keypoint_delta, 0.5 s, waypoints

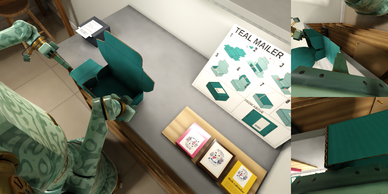R -26 653 310, 39 81 44, -74 0 67, 9. L -346 652 512, 69 62 -37, -35 74 57, 0. Base. Camera 675, 4 88 48, 100 -4 0

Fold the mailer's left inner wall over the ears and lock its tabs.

R501504499498498505504498499 L522513482498504503501497498 B500500500
